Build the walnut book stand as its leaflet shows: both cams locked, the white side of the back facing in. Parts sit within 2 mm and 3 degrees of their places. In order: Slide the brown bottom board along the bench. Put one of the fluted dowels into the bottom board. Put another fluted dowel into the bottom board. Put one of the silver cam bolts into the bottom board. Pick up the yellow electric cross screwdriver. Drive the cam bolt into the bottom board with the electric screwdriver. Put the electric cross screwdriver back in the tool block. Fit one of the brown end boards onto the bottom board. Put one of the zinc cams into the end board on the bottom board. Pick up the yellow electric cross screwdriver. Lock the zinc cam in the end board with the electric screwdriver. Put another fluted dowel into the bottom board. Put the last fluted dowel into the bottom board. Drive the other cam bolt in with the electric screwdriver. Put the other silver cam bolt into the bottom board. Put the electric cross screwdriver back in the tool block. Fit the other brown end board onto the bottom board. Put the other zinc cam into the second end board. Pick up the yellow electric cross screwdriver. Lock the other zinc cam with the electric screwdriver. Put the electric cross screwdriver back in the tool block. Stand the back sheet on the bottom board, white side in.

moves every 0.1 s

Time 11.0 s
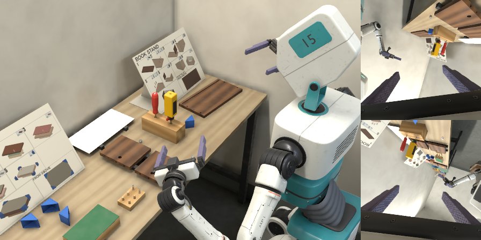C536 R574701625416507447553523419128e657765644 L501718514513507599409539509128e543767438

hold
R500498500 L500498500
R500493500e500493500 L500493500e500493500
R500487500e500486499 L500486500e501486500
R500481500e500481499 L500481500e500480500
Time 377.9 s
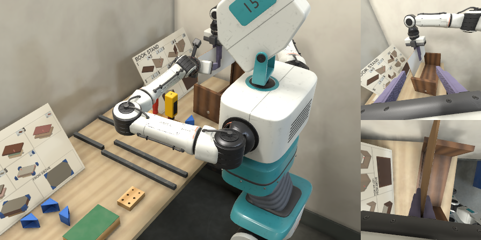C536 R540740685503600498577497436003e600681644 L521698615529542586595500468090e459680496

R499501501
R500501500501499502500
R501502499501500503500
R501502499
R501501500500500501500
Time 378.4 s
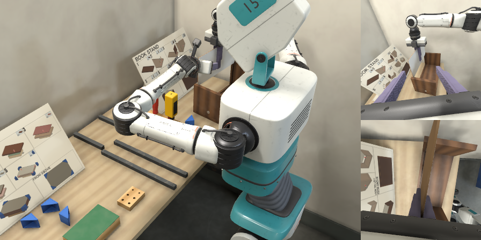C536 R540741685500600499577500436003e603681644 L521698615529542586595500468090e459680496

hold
R500500500
hold
R500501500
R500505500
R500512500
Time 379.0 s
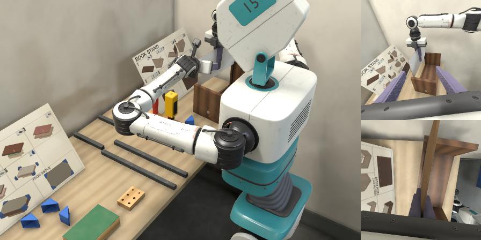C536 R540743685500600499577500436003e603682644 L521698615529542586595500468090e459680496

R500521500
R500528500
R500530500
R500530500
R500530500
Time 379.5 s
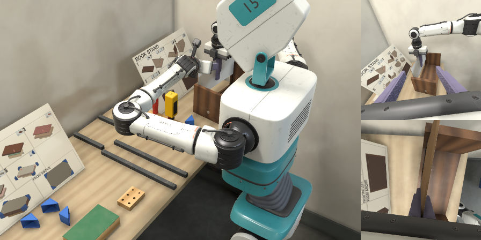C536 R540758685500600499577500436003e603686644 L521698615529542586595500468090e459680496

R500531500
R500531500
R500529500
R500520500
R500511500
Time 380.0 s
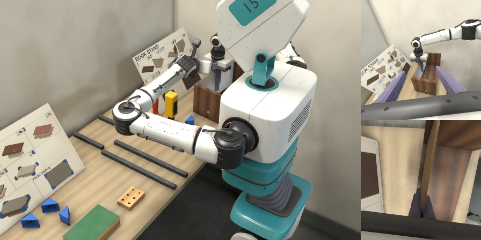C536 R540773685500600499577500436003e602692644 L521698616529542586595500468090e459680496

R500507500
R500507499
R500505500
R500504500
R500503500
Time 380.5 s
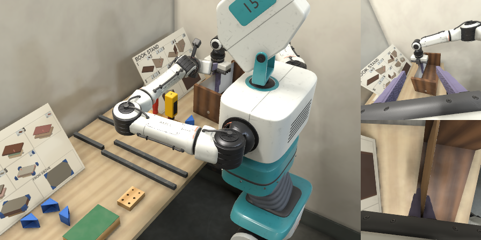C536 R540776685500600500577500436003e601693644 L521698615529542586595500468090e459680496

R500503500
hold
hold
R500502499500500500517
R500500499
hold
